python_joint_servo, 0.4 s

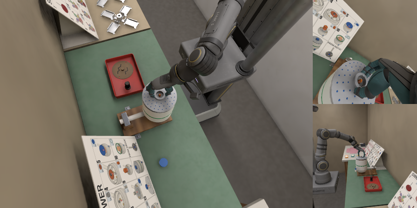R joints -29 4 12 107 -40 58 82, 430 204 212, 0 0 -100, 93 -38 0, 34, tips 12 13 104, 20 59 105, 5 60 105. Torso joints 501. Base. Camera 575 450 804, -19 -33 -92, -93 37 5
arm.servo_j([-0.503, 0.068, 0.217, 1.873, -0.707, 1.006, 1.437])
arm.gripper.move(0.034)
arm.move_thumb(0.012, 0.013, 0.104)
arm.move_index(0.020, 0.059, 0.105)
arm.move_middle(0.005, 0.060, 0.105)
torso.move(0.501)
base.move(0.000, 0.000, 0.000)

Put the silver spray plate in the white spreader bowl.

arm.servo_j([-0.504, 0.079, 0.216, 1.897, -0.725, 0.980, 1.466])
arm.gripper.move(0.019)
arm.move_thumb(0.014, 0.028, 0.102)
arm.move_index(0.019, 0.051, 0.104)
arm.move_middle(0.005, 0.054, 0.103)
